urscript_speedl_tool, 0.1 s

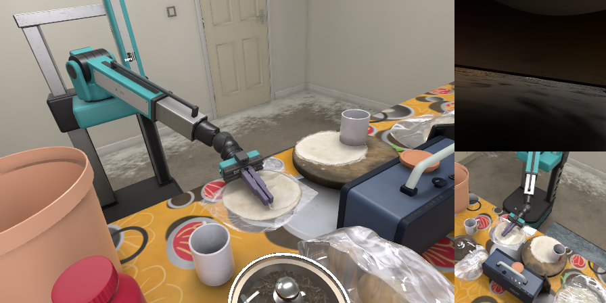R 47 472 552, 42 20 -89, 90 0 43, 4. Camera 1246, -6 50 87, 99 12 0

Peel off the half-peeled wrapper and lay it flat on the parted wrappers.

speedl(in_tool([0.000, 0.000, 0.000, 0.00, 0.00, 0.00]), a=5)
rq_move(221)
